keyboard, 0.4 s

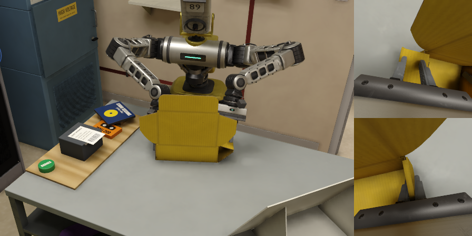R -64 903 1217, -3 88 -48, -100 -1 6, 9. L 188 847 1201, -17 85 -50, -99 -16 5, 31. Camera 933, 1 54 84, 100 -1 0

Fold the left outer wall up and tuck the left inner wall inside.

R> x3 L> d9 f1 z29
